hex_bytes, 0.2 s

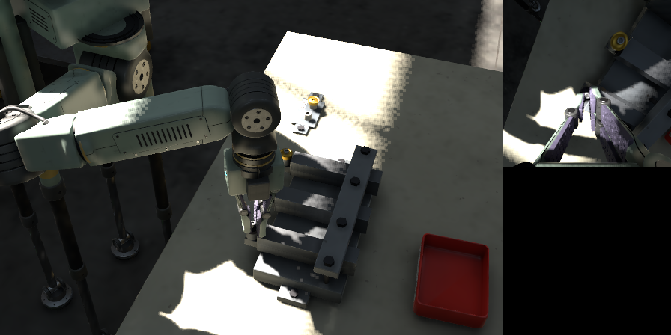R 2 805 697, 0 100 0, 98 0 17, 8. Base. Camera 895, 0 70 72, 100 0 0

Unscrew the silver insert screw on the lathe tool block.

8038277FF8037FA25DFFF800800800
